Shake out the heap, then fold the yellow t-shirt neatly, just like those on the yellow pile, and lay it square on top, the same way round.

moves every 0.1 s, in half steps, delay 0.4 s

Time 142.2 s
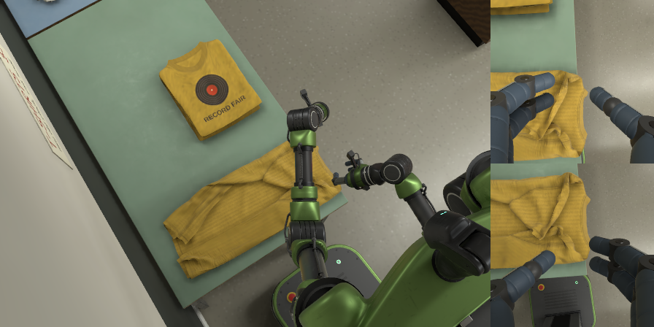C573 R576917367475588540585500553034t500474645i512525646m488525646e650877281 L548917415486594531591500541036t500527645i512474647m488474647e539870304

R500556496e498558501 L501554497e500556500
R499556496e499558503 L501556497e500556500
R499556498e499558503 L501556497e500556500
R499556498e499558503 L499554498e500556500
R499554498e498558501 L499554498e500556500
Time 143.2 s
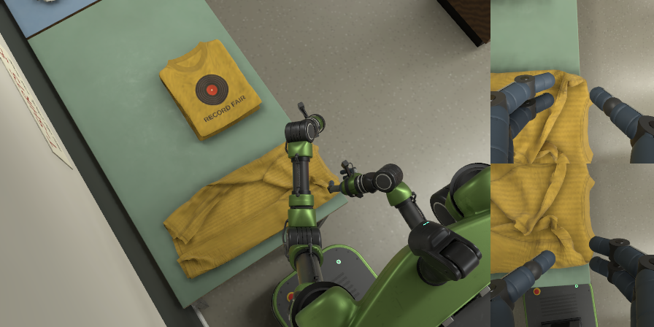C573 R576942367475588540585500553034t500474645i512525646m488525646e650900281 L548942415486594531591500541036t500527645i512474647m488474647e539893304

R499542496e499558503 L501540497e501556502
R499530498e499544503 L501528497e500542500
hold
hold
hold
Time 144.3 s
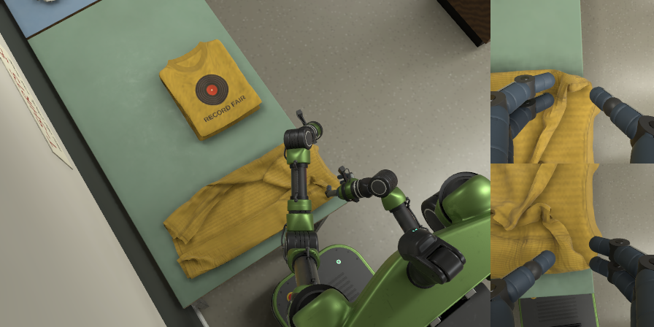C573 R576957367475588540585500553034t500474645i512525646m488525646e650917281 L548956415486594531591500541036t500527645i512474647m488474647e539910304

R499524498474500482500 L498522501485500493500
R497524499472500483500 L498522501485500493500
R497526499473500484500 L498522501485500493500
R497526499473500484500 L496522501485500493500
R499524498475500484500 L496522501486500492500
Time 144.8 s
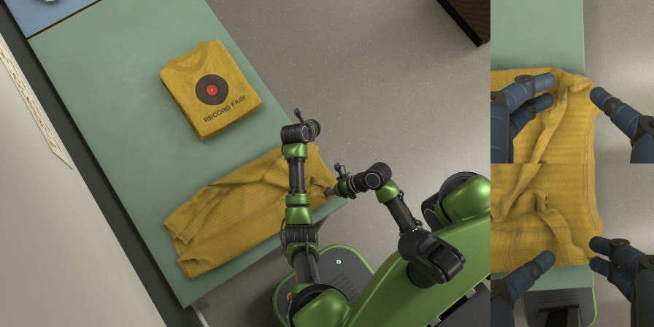C573 R576961367483595527585500553034t500474645i512525646m488525646e646920288 L547961415489597523591500541036t500527645i512474647m488474647e538906309

R499516498482500487500 L498516501
L499508498494500496500
L500502496497500499500
R501500497
hold
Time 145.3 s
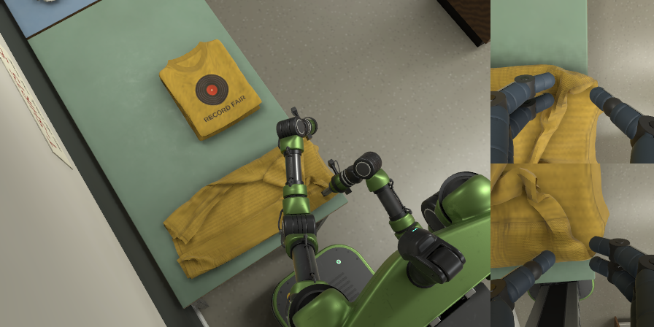C573 R576967366494599508585500553034t500474645i512525646m488525646e639924298 L547966416494599512591500541036t500527645i512474647m488474647e537900316

L499498498
hold
hold
R497500497
hold
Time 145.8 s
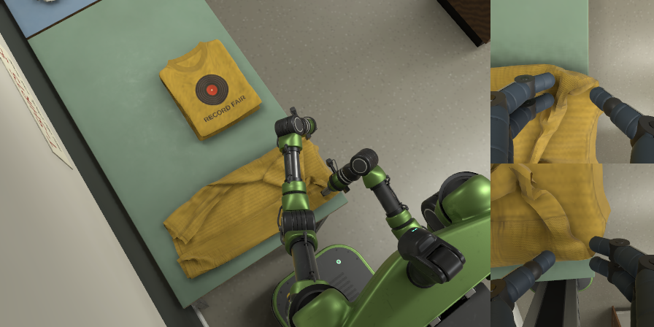C573 R576968366497600504585500553034t500474645i512525646m488525646e638924301 L547967416496599510591500541036t500527645i512474647m488474647e536898317

hold
hold
hold
R501508497 L499508496
R500516496 L499518496
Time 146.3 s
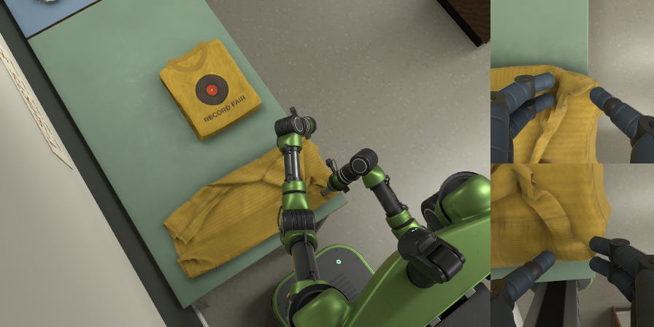C573 R576968366497600504585500553034t500474645i512525646m488525646e638924301 L547967416496599510591500541036t500527645i512474647m488474647e536898318

R500524496 L496524495
R500526496 L496526495
R500528496 L494528496
R501526497 L494528496
R501526497 L494530496
R501524497 L496526495
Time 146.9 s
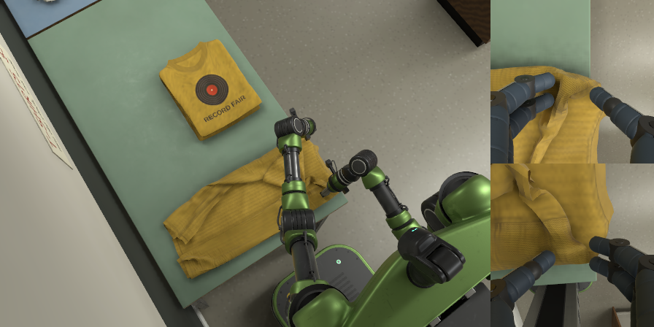C573 R576971366497600504585500553034t500474645i512525646m488525646e638924300 L547970416496599510591500541036t500527645i512474647m488474647e536898318

R500518496 L497518497
hold
L499504496
Rt500499501
hold
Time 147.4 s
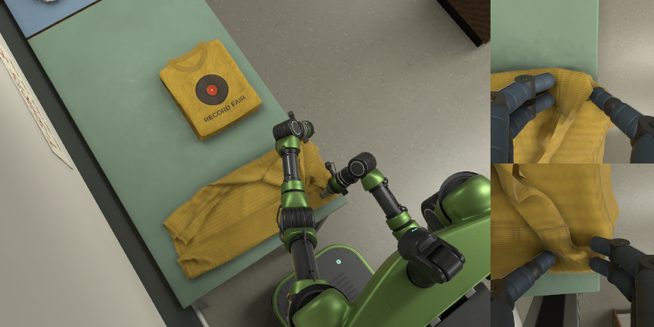C573 R576976366497600504585500553034t500474645i512525646m488525646e639924300 L546976415496599510591500541036t500527645i512474647m488474646e536896319

hold
Rt500503500i500496500m500496500 Lt500495500i500505500m500504501
Rt500504500
Ri500496500m500496500 Li500505500
Rt500504500i500496500m500496500 Lt500495500i500505500m500505500
R502504499i500496500m500496500 Li500505500m500505500
Rt500503500i500496500m500496500 Lt500495500i500505500m500505500
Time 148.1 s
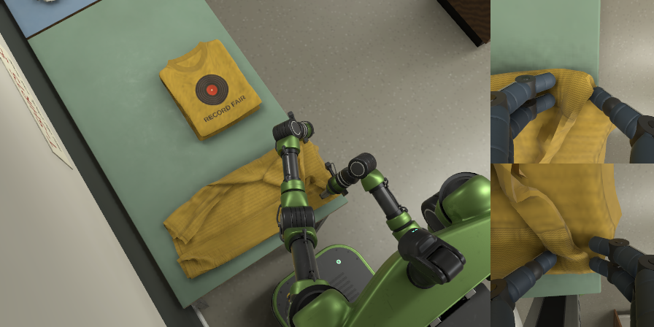C573 R576976366497600504585501553031t500476645i512524646m488523646e639924300 L545976415495599510591500541032t500525645i512476647m488476646e536896320

Rt500504500i500496500m500496500 Lt500495500i500505500m500505500
Ri500496500m500495500 Lt500495500i500505500
Rt500498500i500496500 Lt500495500i500505500m500505500
Ri500496500m500495500 Lt500495500i500505500
Ri500496500m500495500 Lt500495500i500505500m500505500
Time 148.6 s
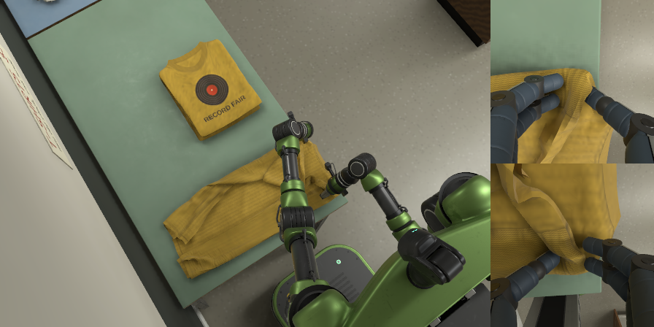C573 R576976366497600504585501553023t500479645i512518646m488519646e639924300 L545976415495599510591500541020t500518645i512483647m488480646e536896320

Rt500498501i500495500m500494500 Lt500495500i500505500m500505500
Rt500498501i500495500m500494500 Lt500495500i500506500
Ri500495500m500494500 Lt500494500i500506500m500499500
Ri500495500m500493499 Lt500494500i500506500
Ri500495500m500493499 Lt500498499i500507499
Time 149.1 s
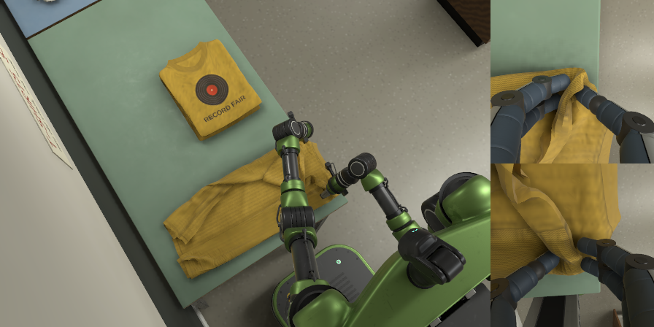C573 R576976366497600504585500553019t500478645i512513646m488515647e639924300 L545976415495599510591500541008t500512646i512490647m488483647e536896320

Ri500495500m500493500 Lt500493497i500507497m500506499
Ri500494500m500494500 Lt500484491i500513493m500513496
Ri500494499m500494499 Lt500476486i500519489m500519493
Ri500497499 Lt500475486i500520489m500519493
Rt500509497i500493496m500492496 Lt500476486
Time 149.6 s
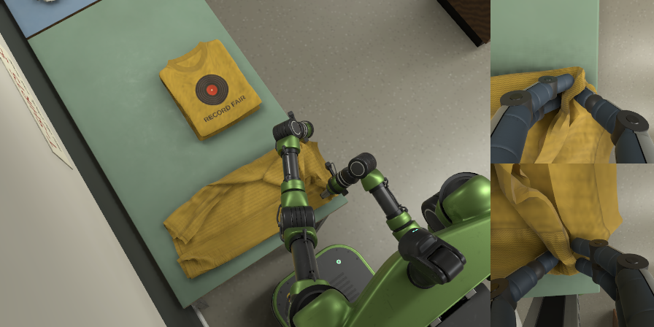C573 R576976366497600504585500553014t500477645i512507647m488509647e639924300 L546976415495599510591500541004t500509647i512494648m488483646e536896320

Rt500518494i500487493m500486493
Rt500523490i500483490m500482490
Rt500519492i500486492m500485492
hold
hold
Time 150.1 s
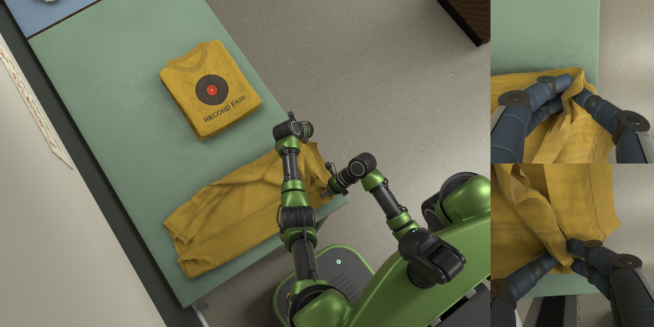C573 R576976366497600504585500553006t500479644i512501646m488503646e639924300 L545976415496599510591500541000t500507645i512493648m488488645e536896320

hold
R504490500503500501500 L506492500503500501500
R512480504505500502500 L511482502505500502500
R517470506508500505500 L517472506507500502500i500522489
R520466508508500505500 L518466508508500504500m500514494
R520464508508500505500 L518462508508500504500
R520462508510500505500 L520462508508500504500
R520456508514500508500 L519456510510500505500
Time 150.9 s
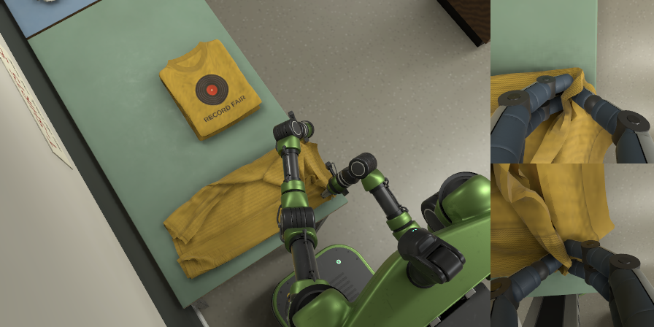C573 R577975366497600505585500553000t500483643i512499644m488501645e639924299 L546975416495599511591500541000t500506645i512493648m488490645e536897319

R521450509516500509500 L521450509515500505500
R522446509519500512500 L522446509517500506500
R522444509522500513500 L524444506517500506500
R522444509522500513500 L522442509517500506500
R520452508519500510500 L520446508515500507500
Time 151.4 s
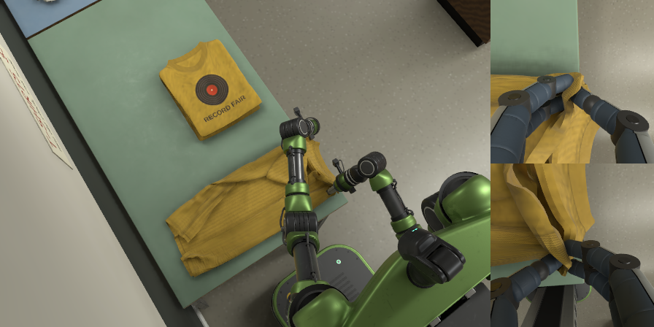C573 R581968368492599512585500553000t500483643i512499644m488500645e639923295 L550968418493598516591500541000t500505644i512493648m488490645e538899316

R512468504 L515460507
L507478502506500504500
R502494499503500501500 L502490499m500513494
hold
hold
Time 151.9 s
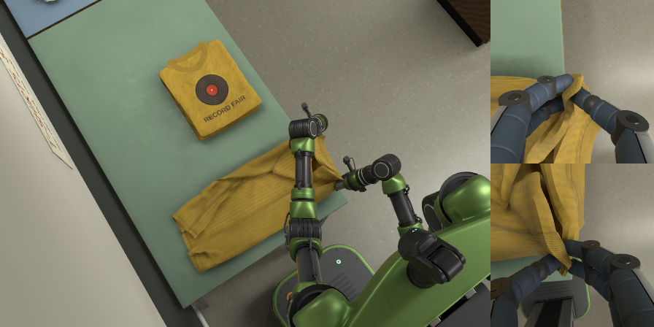C573 R585957371484595525585500553000t500483643i512499644m488500645e640921287 L554957421488595527591500541000t500505644i512493648m488490645e541904312

hold
hold
hold
R499498498
R499492498 L499494498
R499482498e499486503 L499482498e500484500
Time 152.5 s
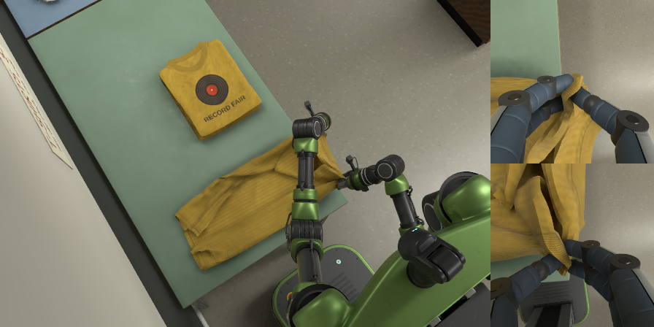C573 R586956372483594528585500553000t500483643i512499644m488500645e640920286 L555955421487595530591500541000t500505644i512493648m488490645e542904311

R499468498e498470501 L499468498e500470500
R499454496e500454500 L501454497e500454500
R500442496e499448503 L501442497e500448500
R500434496e499446503 L500432496e500446500
R501436497e497446503 L499434498e500444500
R499440498e499446503 L499438498e500444500
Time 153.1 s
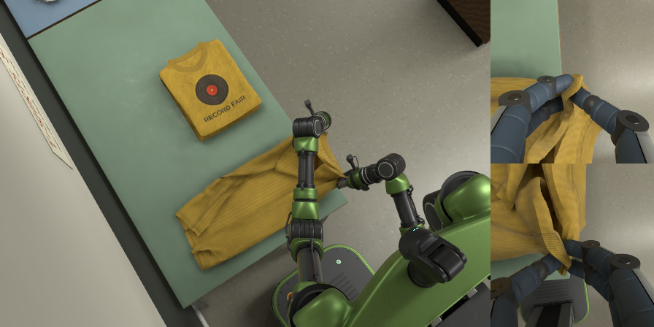C573 R586952372483595528585500553000t500483643i512499644m488500645e639919286 L555951421487595530591500541000t500505644i512493648m488490645e542902311

R499442498e499446503 L499442498e500444500
R499446498e499446503 L499444498e500446500
R499444498e499446503 L499444496e500446500
R499446496e500446500 L499446496e500446500
R500446496e500446500 L499444496e500446500
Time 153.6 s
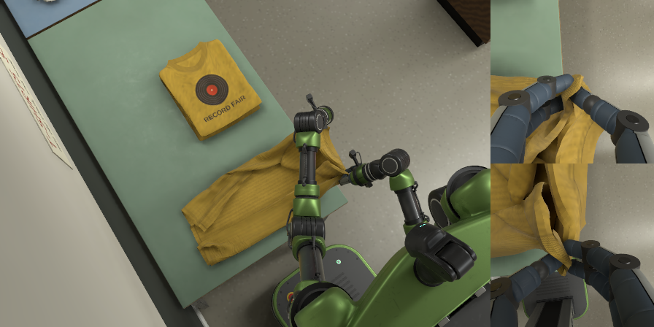C573 R586940372483594528585500553000t500483643i512499644m488500645e639908286 L555939421487595530591500541000t500505644i512493648m488490645e542892311

R500446496e498446501 L501444497e500446500
R501444497e498446501 L501444497e500446500
R499444498e499446503 L501444497e500444500
R499444498e499446503 L499444498e500444500
R499446496e499446503 L499446498e500444500
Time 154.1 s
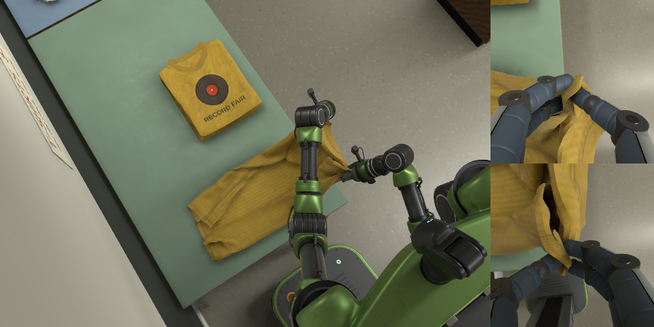C573 R586929371483595528585500553000t500483643i512499644m488500645e639897286 L555928421487595530591500541000t500505644i512493647m488490645e542881311

R499446496e498446501 L499444496e500446500
R499446496e500446500 L499446496e500446500
R501452497e500446500 L499452496e500446500
R501464497e499450498 L499462498e500452500
R501478497e499466498 Le500466500
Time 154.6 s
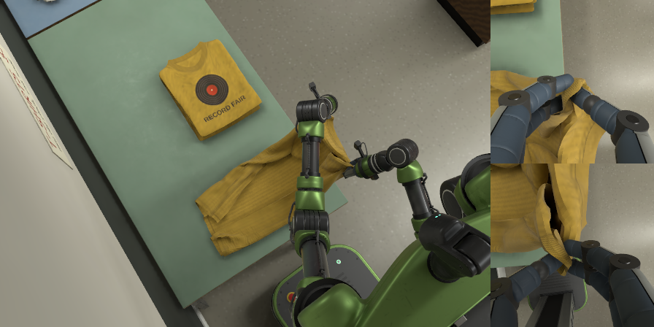C573 R586918372483595528585500553000t500483643i512499644m488500645e639886286 L555917421487595530591500541000t500505644i512493647m488490645e542870311

hold
hold
R499496496 L500496496
hold
hold
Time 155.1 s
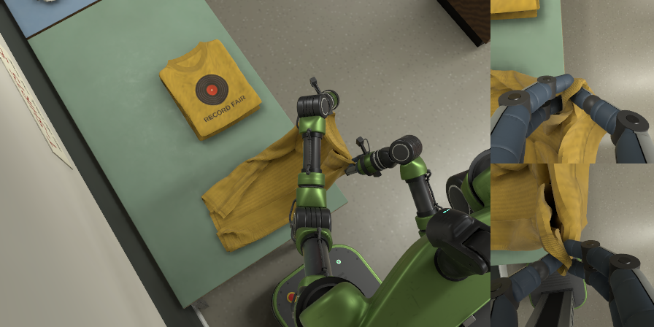C573 R586911372483595528585500553000t500483643i512499644m488500645e639876286 L555910421487595530591500541000t500505644i512493647m488490645e542860311

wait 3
R509490501509498497500 L506490504509500495500
R519484506517498494500 L514484510517502489500
R526480507524498491500 L520480514522504485500
R531478508526498488500 L521478516526504484500
R531476510527498488500 L521480516526504484500
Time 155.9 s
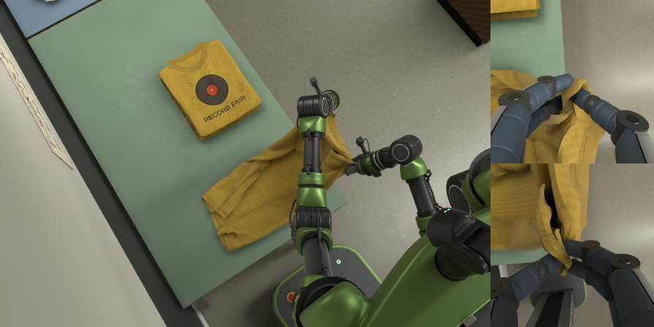C573 R586911372483594528585500553000t500483643i512499644m488500645e640875286 L555910421487595530591500541000t500505644i512493647m488490645e542859311

R531476510527498488500 L523480515526504484500
R529478510527498488500 L523478517526504484500
R529478510527498488500 L521480516526504484500
R522484507520498490500 L515486511519502489500
hold
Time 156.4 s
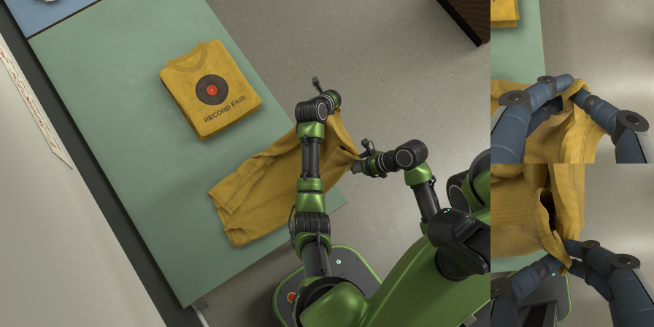C573 R591907374488590543583485553000t500483643i512499644m488500645e641873281 L560906425497590544592485537000t500505644i512493647m488490645e542862308

R504494499506500498500
hold
hold
hold
hold
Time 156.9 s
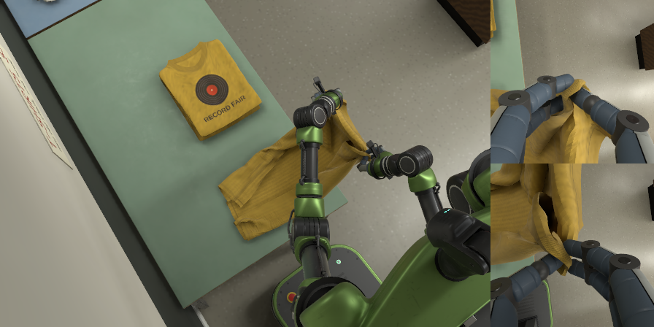C573 R596904376493584555581473552000t500483643i512499644m488501645e643871276 L563903428505583556591473533000t500505644i512493647m488490645e541864305

B500495500
B499483500
B498469500
B497459500
R515502507499500503500 B497455500
B497457500
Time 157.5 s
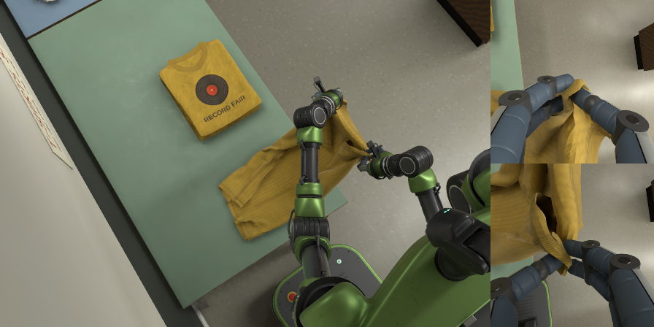C573 R597903377494583555581472551000t500483643i512499644m488501645e644871276 L564903429505583556590472533000t500505644i512493647m488490645e542864305

B498467500
B499481500
hold
hold
hold
